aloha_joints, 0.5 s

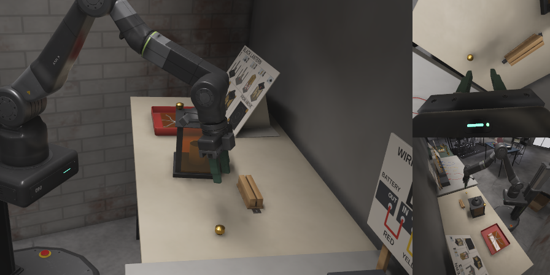R joints -7 46 67 3 55 10, 698 27 160, 21 7 -97, 6 99 9, 42. Torso joints 430. Base. Camera 1028 -965 738, -33 85 -42, 92 39 8
[-0.130, 0.799, 1.165, 0.053, 0.955, 0.177, 0.38, 0.430, 0.000, 0.000, 0.000]

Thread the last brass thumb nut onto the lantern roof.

[-0.089, 1.049, 0.946, 0.003, 1.140, 0.002, 0.38, 0.430, 0.000, 0.000, 0.000]
